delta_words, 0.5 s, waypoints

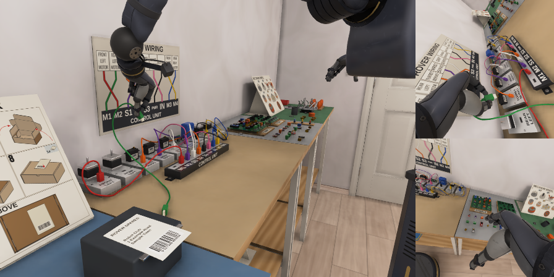R 586 45 1244, -24 94 -25, -72 0 69, 96, tips 15 -12 123, 21 106 124, 4 106 125, -13 107 122, -28 104 102. L -196 132 800, -28 94 20, -28 12 -95, 4, tips 16 -34 125, 16 -61 125, 7 -44 64, -10 -42 57, -21 -41 52. Base. Camera 335, 0 25 97, 100 -2 0

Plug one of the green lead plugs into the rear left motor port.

R right 0r500500500 L left 41 down 89 near 29 tipaway 6 cw 8 tipleft 25 close 4t500493498i500506498m500500501r500500500l500500500
